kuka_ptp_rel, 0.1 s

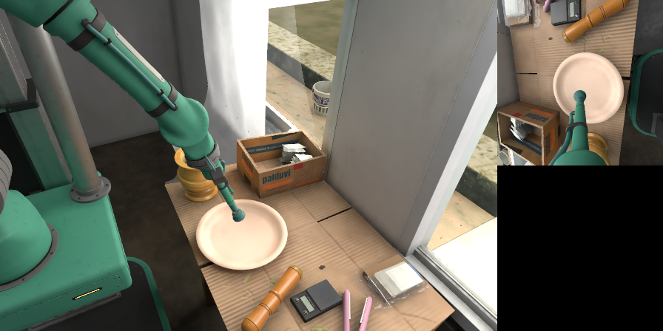R joints -84 -10 47 109 -4 17 -109, 108 466 78, 3 33 -94, 15 -93 -32, 40. Torso joints 379. Camera 647 217 704, -70 36 -62, 45 89 0

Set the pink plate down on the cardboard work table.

PTP_REL {A1 -0.12, A2 -3.78, A3 0.17, A4 2.92, A5 0.18, A6 -2.79, A7 1.39}
